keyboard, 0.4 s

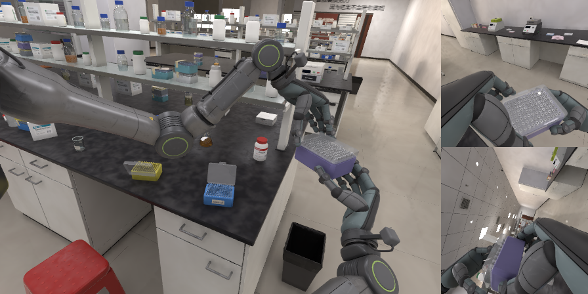R 296 308 497, -44 -39 81, 88 -1 47, 80, tips 18 7 148, 25 105 149, 4 106 149, -15 99 145, -33 100 130. L 259 262 563, 15 90 -41, -90 -5 -43, 105, tips 18 4 148, 25 -114 151, 5 -122 149, -15 -120 144, -33 -120 124. Camera 669, 2 47 88, 100 -4 0

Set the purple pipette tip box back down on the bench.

R> x15 L> d4 f17 s6 x19 thumb 0 -14 0 index 0 11 0 middle 0 14 0 ring 0 14 0 little 0 6 4
